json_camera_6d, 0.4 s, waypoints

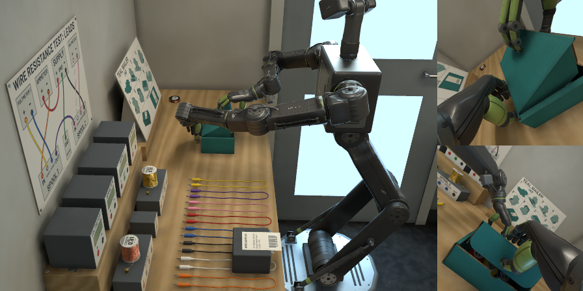R 35 -123 1965, -47 77 42, -87 -35 -34, 44, tips 15 17 124, 21 76 125, 4 76 125, -13 77 122, -27 79 109. L -84 -37 1969, 8 77 63, -9 63 -77, 34, tips 15 -22 124, 21 -70 125, 4 -72 125, -13 -72 122, -28 -74 109. Base. Camera 1051, 0 -85 -53
{"right": {"position": [0.035, -0.123, 1.965], "rotation": [0.117, 0.530, -0.840, -0.874, -0.347, -0.340], "gripper": 0.044, "thumb": [0.015, 0.017, 0.124], "index": [0.021, 0.076, 0.125], "middle": [0.004, 0.076, 0.125], "ring": [-0.013, 0.077, 0.122], "little": [-0.027, 0.079, 0.109]}, "left": {"position": [-0.084, -0.037, 1.969], "rotation": [0.992, -0.002, -0.123, -0.094, 0.633, -0.769], "gripper": 0.034, "thumb": [0.015, -0.022, 0.124], "index": [0.021, -0.070, 0.125], "middle": [0.004, -0.072, 0.125], "ring": [-0.013, -0.072, 0.122], "little": [-0.028, -0.074, 0.109]}, "base": [0.000, 0.000, 0.000]}

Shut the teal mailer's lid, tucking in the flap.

{"right": {"position": [0.037, -0.115, 1.970], "rotation": [0.116, 0.529, -0.841, -0.873, -0.349, -0.340], "gripper": 0.040, "thumb": [0.015, 0.021, 0.124], "index": [0.021, 0.077, 0.125], "middle": [0.004, 0.076, 0.126], "ring": [-0.012, 0.077, 0.122], "little": [-0.027, 0.079, 0.109]}, "left": {"position": [-0.083, -0.037, 1.970], "rotation": [0.992, 0.000, -0.124, -0.096, 0.633, -0.769], "gripper": 0.034, "thumb": [0.015, -0.022, 0.125], "index": [0.021, -0.072, 0.125], "middle": [0.004, -0.072, 0.125], "ring": [-0.012, -0.072, 0.121], "little": [-0.028, -0.075, 0.109]}, "base": [0.000, 0.000, 0.000]}
